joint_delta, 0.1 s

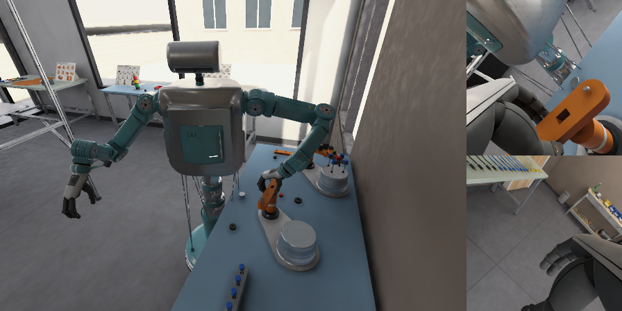R joints 14 41 6 119 32 -92 24, 450 -395 253, 0 0 -100, 98 -20 0, 59, tips 15 10 124, 21 84 125, 4 84 126. L joints -10 80 -11 123 107 -69 -92, 239 311 180, 4 -2 -100, 41 91 0, 34, tips 14 -21 124, 20 -69 125, 4 -70 126. Torso joints 400. Base. Camera 1025 221 852, -85 -7 -53, -7 100 -3

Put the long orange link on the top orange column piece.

R499500501500500500500501t500499500i500500500m500500500 L496487490493481509492485t502468490i500522493m501513496
